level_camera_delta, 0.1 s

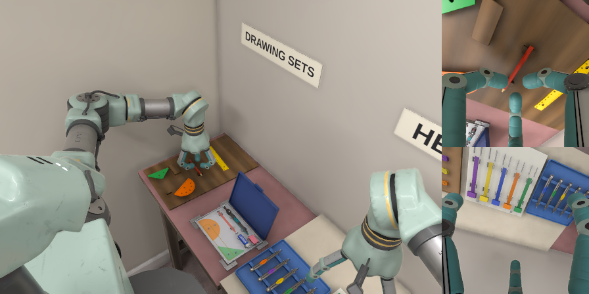R 241 610 302, 0 100 0, -41 0 91, 142, tips 0 -82 147, 71 41 147, -71 41 147. L -90 796 795, 0 100 0, -4 0 100, 22, tips 0 19 132, 17 -9 133, -17 -9 132. Base. Camera 1505, -1 67 74, 100 2 0

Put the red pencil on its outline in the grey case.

R500500500 L500512500500500500499t500499500i500500500m500500500 B500500500
